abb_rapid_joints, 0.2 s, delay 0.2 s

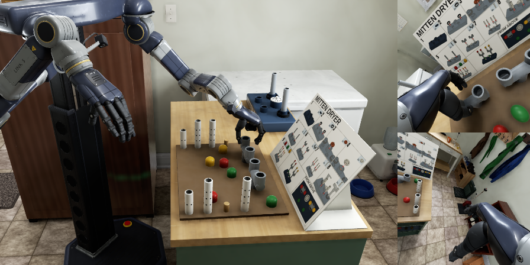R joints 70 79 -47 103 71 -100 19, 464 -363 370, 0 0 -100, 100 0 0, 96, tips 15 -12 123, 21 106 124, 4 106 125, -13 107 122, -28 104 102. L joints 24 45 -59 80 4 -91 67, 589 184 104, 0 0 -100, -81 -58 0, 46, tips 15 -17 124, 24 -77 125, 6 -78 125, -10 -40 66, -22 -39 59. Torso joints 701. Base. Camera 1016 -884 756, -45 75 -48, 86 52 1
T_ROB_R: MoveAbsJ [70.4,78.6,-47.0,102.7,70.7,-99.6,18.8], vmax, fine, tool0;
T_ROB_R: g_MoveTo 96.0;
T_ROB_R: Set_thumb [15.0,-12.0,123.1];
T_ROB_R: Set_index [21.1,105.7,124.2];
T_ROB_R: Set_middle [4.0,106.3,125.3];
T_ROB_R: Set_ring [-12.5,106.7,121.6];
T_ROB_R: Set_little [-28.1,104.4,102.2];
T_ROB_L: MoveAbsJ [24.3,45.5,-59.1,80.5,3.9,-90.8,67.4], vmax, fine, tool0;
T_ROB_L: g_MoveTo 45.8;
T_ROB_L: Set_thumb [15.2,-16.6,124.1];
T_ROB_L: Set_index [23.9,-77.0,125.3];
T_ROB_L: Set_middle [6.4,-77.7,125.1];
T_ROB_L: Set_ring [-9.8,-40.2,66.4];
T_ROB_L: Set_little [-21.5,-39.3,59.3];
Set_torso [701.1];
Set_base [0.0,0.0,0.0];

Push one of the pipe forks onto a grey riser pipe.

T_ROB_L: MoveAbsJ [24.5,43.9,-60.8,77.5,3.3,-87.2,69.4], vmax, fine, tool0;
T_ROB_L: g_MoveTo 39.1;
T_ROB_L: Set_thumb [15.2,-19.8,124.1];
T_ROB_L: Set_index [23.9,-74.9,125.3];
T_ROB_L: Set_middle [6.4,-76.7,125.1];
T_ROB_L: Set_ring [-9.8,-40.2,65.4];
T_ROB_L: Set_little [-21.3,-39.3,59.2];
Set_base [0.0,0.1,0.0];
